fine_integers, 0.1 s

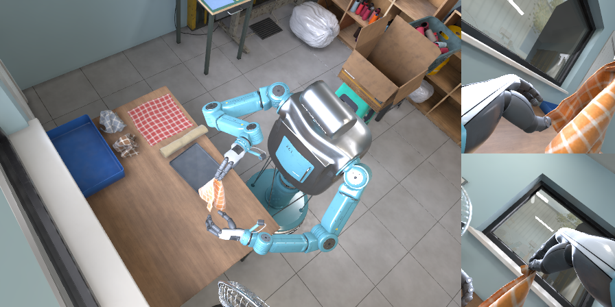R 550 -70 410, 77 16 -62, 60 13 79, 0, tips 17 40 125, 21 48 125, 7 48 126. L 604 2 226, -5 -98 -17, -97 8 -22, 36, tips 15 -21 124, 21 -72 125, 4 -73 125. Base. Camera 948 261 1505, -39 -31 -87, -78 61 13
55027,-7040,41031,15178,18762,9119,0,1654,4027,12532,2122,4774,12481,688,4808,12622,60418,180,22584,11590,-15349,12457,3609,1511,-2130,12409,2124,-7200,12517,407,-7277,12523,0,0,0

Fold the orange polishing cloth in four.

55034,-7030,41080,15170,18764,9125,0,1815,6912,11218,1882,3096,11692,477,3748,12044,60374,-1075,22412,11595,-15353,12461,3583,1523,-2125,12406,2121,-7171,12553,405,-7228,12524,-11,-1,1
